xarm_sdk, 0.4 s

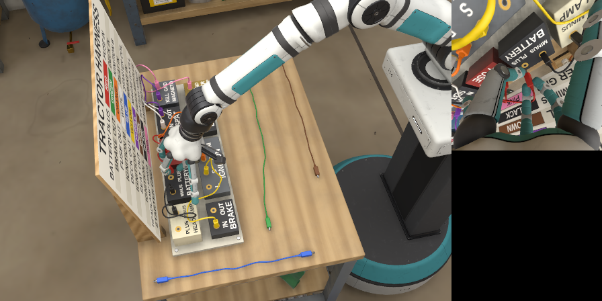R 802 79 114, 41 1 -91, 91 2 41, 21, tips 0 -18 147, 113 -37 129, 11 15 147, -11 15 147, -113 -36 129. Base. Camera 732 747 1171, -6 -55 -84, -98 18 -5
arm.set_servo_cartesian([801.6, 79.0, 113.9, 155.8, -0.1, 91.6])
arm.set_gripper_position(112)
arm.move_thumb(0.0, -18.1, 146.7)
arm.move_index(112.5, -36.7, 129.4)
arm.move_middle(11.5, 14.7, 146.9)
arm.move_ring(-11.4, 14.5, 146.8)
arm.move_little(-112.6, -36.3, 129.4)
base.move(0.0, 0.0, 0.0)

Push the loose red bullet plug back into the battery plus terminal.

arm.set_servo_cartesian([802.2, 78.8, 108.0, 154.4, 0.0, 89.9])
arm.set_gripper_position(29)
arm.move_thumb(0.0, -17.7, 146.3)
arm.move_index(113.0, -36.9, 129.5)
arm.move_middle(-2.5, 13.7, 142.0)
arm.move_ring(1.7, 12.5, 141.8)
arm.move_little(-112.7, -36.3, 129.1)
